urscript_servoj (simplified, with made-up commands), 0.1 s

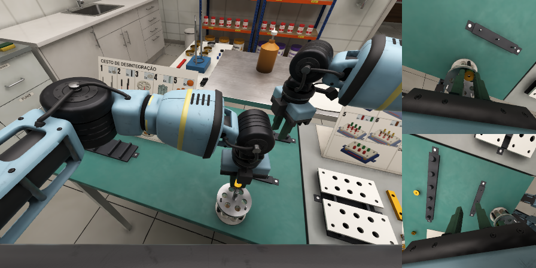R joints 110 45 -96 100 -86 88 -47, 479 -231 190, 0 -1 -100, -98 -20 0, 30. L joints 101 -4 -100 91 -92 80 -92, 358 -105 104, 1 -1 -100, -12 -99 1, 21. Torso joints 497. Base. Head 0 47. Camera 120 0 561, 68 0 -73, 0 -100 0
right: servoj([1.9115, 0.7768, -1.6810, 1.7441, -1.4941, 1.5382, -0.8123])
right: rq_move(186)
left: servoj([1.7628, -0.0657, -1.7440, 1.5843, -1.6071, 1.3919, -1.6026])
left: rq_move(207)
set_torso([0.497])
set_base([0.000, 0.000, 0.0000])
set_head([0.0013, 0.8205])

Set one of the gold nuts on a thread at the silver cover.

left: servoj([1.7567, -0.0660, -1.7494, 1.5826, -1.6133, 1.3860, -1.6031])
left: rq_move(254)
set_base([0.000, 0.000, 0.0002])
